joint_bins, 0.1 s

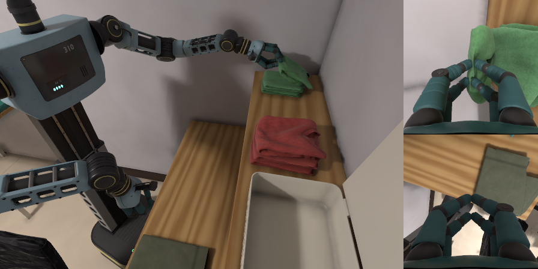R joints 71 48 -89 102 -101 66 -68, 475 -140 305, 7 24 -97, 52 -84 -17, 0, tips 19 -5 130, 19 8 131, -19 7 130, -19 -6 130. L joints 21 54 0 81 38 -34 15, 653 573 506, 92 25 -30, -29 -9 -95, 0, tips 19 12 130, 19 -4 131, -19 -8 132, -19 7 132. Torso joints 941. Base. Camera 835 -356 921, -39 63 -67, 87 49 -5

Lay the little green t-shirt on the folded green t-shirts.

128 128 128 128 128 128 128 0 128 128 128 128 128 128 128 128 128 128 128 128 124 128 130 131 127 126 130 0 128 128 128 128 128 128 128 128 128 128 128 128 128 128 128 128
